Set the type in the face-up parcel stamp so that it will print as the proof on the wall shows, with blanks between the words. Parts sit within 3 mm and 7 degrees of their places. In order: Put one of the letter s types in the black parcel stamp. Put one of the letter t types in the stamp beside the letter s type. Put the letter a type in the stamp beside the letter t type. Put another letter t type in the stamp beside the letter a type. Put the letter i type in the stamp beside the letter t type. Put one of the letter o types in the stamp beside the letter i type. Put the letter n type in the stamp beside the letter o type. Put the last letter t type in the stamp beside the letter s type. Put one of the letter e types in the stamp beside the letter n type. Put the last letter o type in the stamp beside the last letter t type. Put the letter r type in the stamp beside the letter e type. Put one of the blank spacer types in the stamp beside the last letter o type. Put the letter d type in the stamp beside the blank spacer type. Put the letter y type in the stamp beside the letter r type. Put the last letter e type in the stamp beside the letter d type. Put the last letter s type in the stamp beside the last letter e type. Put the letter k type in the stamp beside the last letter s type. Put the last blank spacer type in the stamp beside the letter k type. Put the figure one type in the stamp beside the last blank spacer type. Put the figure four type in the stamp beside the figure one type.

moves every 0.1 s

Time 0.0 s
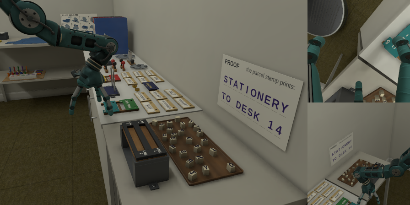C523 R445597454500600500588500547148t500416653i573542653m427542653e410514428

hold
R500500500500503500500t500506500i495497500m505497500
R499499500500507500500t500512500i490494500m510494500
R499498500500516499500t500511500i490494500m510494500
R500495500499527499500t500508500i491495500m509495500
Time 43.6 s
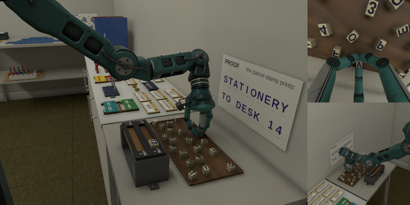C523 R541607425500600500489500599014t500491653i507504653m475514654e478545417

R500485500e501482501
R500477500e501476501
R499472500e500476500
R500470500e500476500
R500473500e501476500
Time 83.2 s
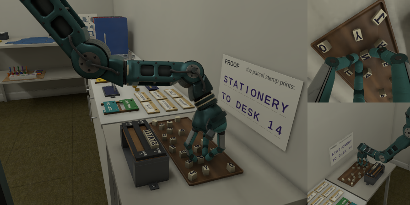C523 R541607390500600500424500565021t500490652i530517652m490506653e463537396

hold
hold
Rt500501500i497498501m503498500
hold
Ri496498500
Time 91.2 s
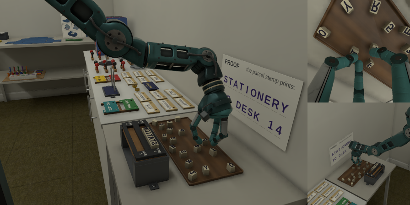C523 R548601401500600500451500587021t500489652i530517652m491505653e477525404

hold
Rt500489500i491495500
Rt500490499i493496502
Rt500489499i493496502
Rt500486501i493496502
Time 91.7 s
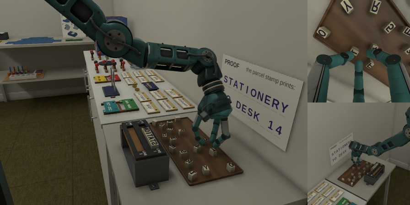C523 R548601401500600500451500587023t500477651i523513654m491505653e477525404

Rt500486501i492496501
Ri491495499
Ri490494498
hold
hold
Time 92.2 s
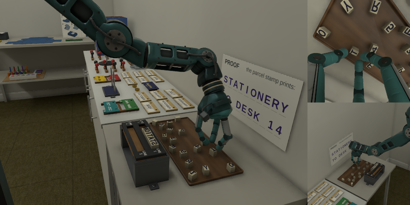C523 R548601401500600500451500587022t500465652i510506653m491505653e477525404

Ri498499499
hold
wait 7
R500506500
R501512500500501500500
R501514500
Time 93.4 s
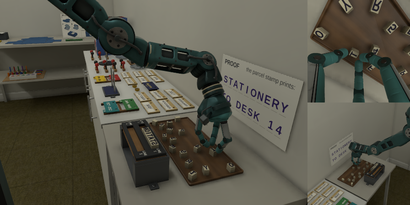C523 R548605401500600500452500588021t500465652i509505652m491505653e478524405

R501512500
R499508500
hold
hold
hold
Rt500506500i498499500m502499500
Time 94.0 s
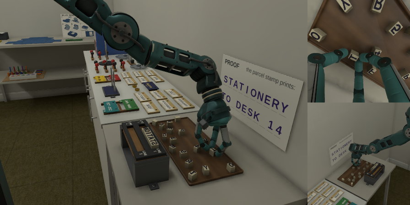C523 R548607401500600500452500588021t500465652i509505652m491505653e481521405

hold
Rt500506500
Rt500504500
Rt500507500m502499499
Rt500508499i498499499m503498498
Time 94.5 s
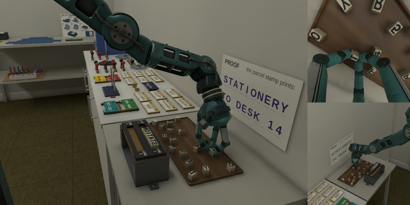C523 R548607401500600500452500588015t500472654i508505653m492505653e481521405

Rt500509497i497498498m504498497
Rt500508497i496498498m505497497
Rt500506497i495497498
Rt500505497m506497497
hold
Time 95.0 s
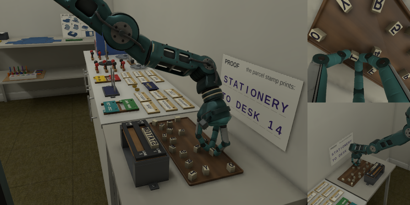C523 R548607401500600500452500588014t500472653i507504653m492504652e481521405

hold
R500497500
R500494500500501500500
R498487499500507499500
R497480498501515497500
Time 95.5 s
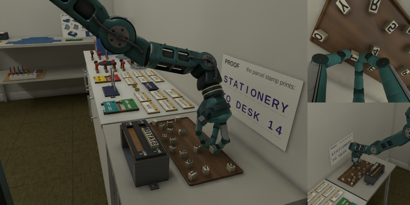C523 R547603401501600500458501591014t500472652i507504653m492504652e479523405

R493478495503529495500
R490480493505543492500
R489486491506550490500
R490492491508551490500
R492496491510551490500
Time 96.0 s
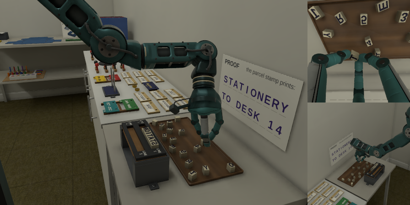C523 R543596398517598503525492596014t500472652i507504653m492504652e474529402

R494498491511551489500
R496499492512550488500
R497499492514550488500
R498498493516550488500
R499496493518549489500
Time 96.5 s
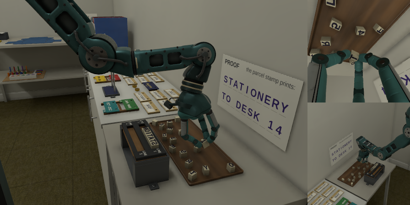C523 R542595394542591499588460527014t500472652i507504653m492504652e468534396

R498493493519549490500
R496491493520549492500
R491488493521549495500
R486484492523548498500
R479482490523548501500
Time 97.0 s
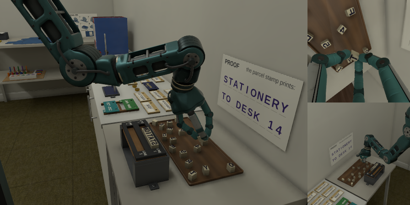C523 R538588390547588493567459438014t500472652i507504653m492504652e459540389

R472481488523548504500
R465481486523548506500
R459482484523548508500
R455485484522548508500
R453488484521549509500
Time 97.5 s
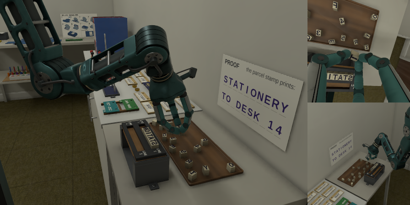C523 R520580383531595495502494400014t500472652i507504653m492504652e442546385

R452492484519549508500
R453496485518550507500
R456501489516550506500
R461505492514550504500
R470510495511544502500
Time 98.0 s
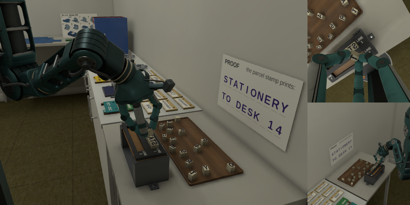C523 R495579376520598505419520445014t500472652i507504653m492504652e418550392

R479513498508536501500
R489515500504523501500
R495514500501512500500
R499509500
hold
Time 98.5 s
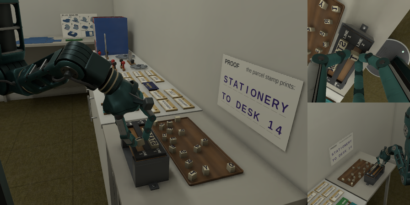C523 R491585376521598504406522472014t500472652i507504653m492504652e405549399

R500500500
hold
R500501500
R500504500500500502500
R501506501500501503500
R501505501
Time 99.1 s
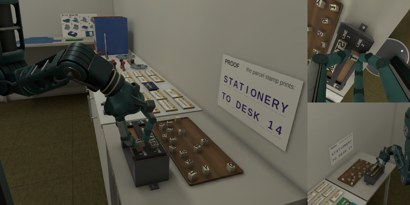C523 R491586376519598504406519472014t500472652i507504653m492504652e406549398

R500504500
R498502499499500502500
R498500499498500504500
R502499500496499512500
R506500500495499518500
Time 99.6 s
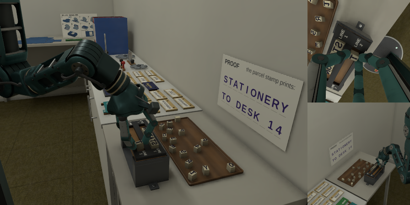C523 R490587376508600500405507471014t500471652i507504653m493504652e409550396

R506501499496500514500
R504502498
R501502497
R501502497
R501501498
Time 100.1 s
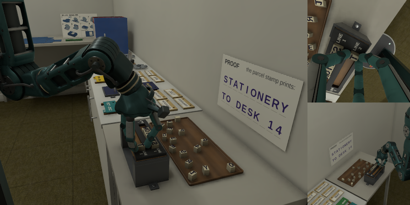C523 R492588375499600497404498471014t500471652i507504653m493504652e416550393

hold
hold
hold
Rt500495500i503502500m498501500
Rt500494500m497502501
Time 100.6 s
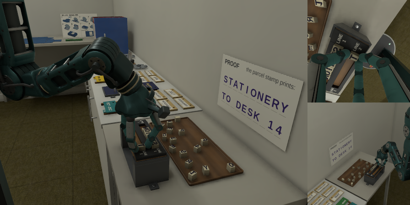C523 R492588374499600497404498471017t500469652i508505653m492505652e417550393

Rt500494499i503502500m496502500
Rt500496500m498501500
Ri499500500m501500500
Rt500499501
Rt500501502
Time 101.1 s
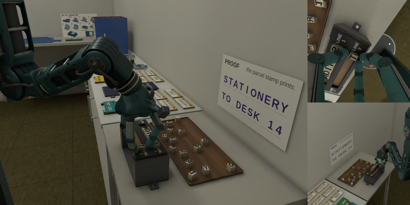C523 R492588374499600497404498471021t500466652i509505653m490506653e416550393

Rt500503502
Rt500504502
Rt500503500
Rt500501499
Rt500496499
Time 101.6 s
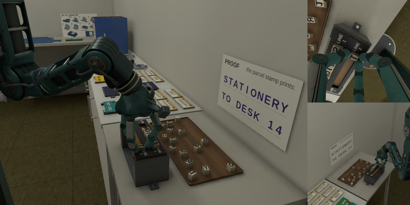C523 R492588374499600497404498471018t500469653i509505653m491505653e417550393

Rt500496499
R500498500t500496498
R500492500t500497498e500492500
R500483500t500499499e500483500
R500478499t500501501e500477500
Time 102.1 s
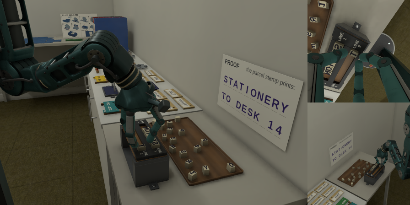C523 R492583374499600497404498471021t500465651i509505653m491505653e417547393

R500479500t500502502e500478500
R500485500t500502501e500483500
hold
R500499500
hold
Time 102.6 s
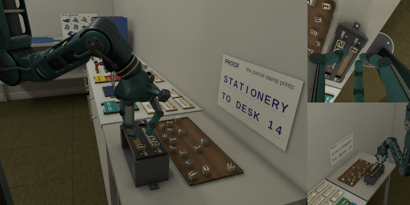C523 R492578374499600497404498471019t500467652i509505653m491505653e416540393

hold
hold
R503500502500496501500
R507500504500491501500
R515502508499482502500
R521504513499472503500
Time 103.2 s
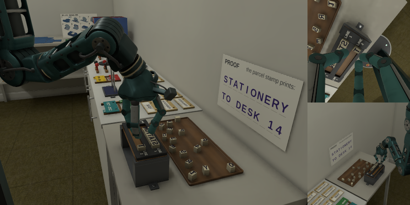C523 R495579376498600496409496459019t500467652i509505653m491505653e420541391

R530504520500462503500
R536503524501455503500
R538504526502451502500
R535507526502449502500
R528515524503449501500
